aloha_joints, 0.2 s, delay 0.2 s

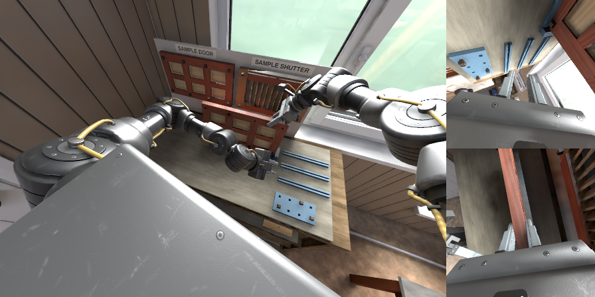R joints 98 -16 -134 42 -21 51 -100, 629 137 238, -11 49 -87, 97 23 0, 22. L joints 59 35 -94 124 -18 -55 41, 476 36 152, 57 -53 -62, 80 22 55, 28. Torso joints 761. Base. Head 34 54. Camera 108 41 707, 48 33 -81, 56 -83 0
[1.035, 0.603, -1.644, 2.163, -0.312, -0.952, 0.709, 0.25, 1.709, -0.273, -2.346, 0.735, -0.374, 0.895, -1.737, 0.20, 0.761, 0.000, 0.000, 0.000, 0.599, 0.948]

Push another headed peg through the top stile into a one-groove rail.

[1.132, 0.348, -1.614, 1.940, -0.725, -0.708, 1.263, 0.25, 1.690, -0.285, -2.358, 0.711, -0.373, 0.905, -1.738, 0.00, 0.761, 0.000, 0.000, 0.000, 0.598, 0.948]
